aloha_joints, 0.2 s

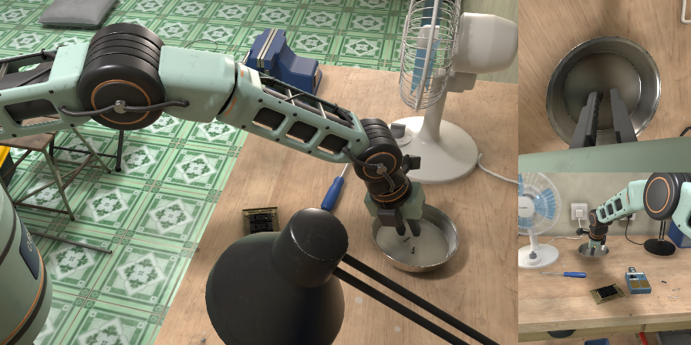R joints 28 75 5 48 -9 35 122, 773 -365 21, 35 -18 -92, 53 -77 35, 16. Torso joints 248. Camera 269 -783 775, 32 65 -69, 87 -49 -5
[0.492, 1.303, 0.095, 0.843, -0.152, 0.602, 2.131, 0.20, 0.248]

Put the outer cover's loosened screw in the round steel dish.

[0.494, 1.195, 0.089, 0.965, -0.146, 0.588, 2.136, 0.37, 0.248]
